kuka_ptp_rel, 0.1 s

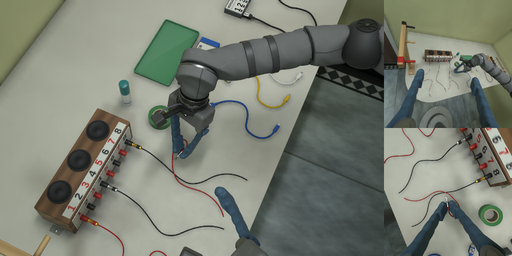R joints 74 10 -82 58 -119 89 -64, 626 22 843, -4 29 -96, 99 -10 -8, 7. L joints 64 72 -21 140 -125 106 26, 437 262 1218, 68 -30 -67, -17 -95 26, 124. Camera 334 429 1927, 25 -38 -89, -82 -58 2

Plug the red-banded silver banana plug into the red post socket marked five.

R: PTP_REL {A1 -0.73, A2 -0.48, A3 1.50, A4 -0.13, A5 -1.27, A6 0.40, A7 3.84}
R: GRIP(3.3)
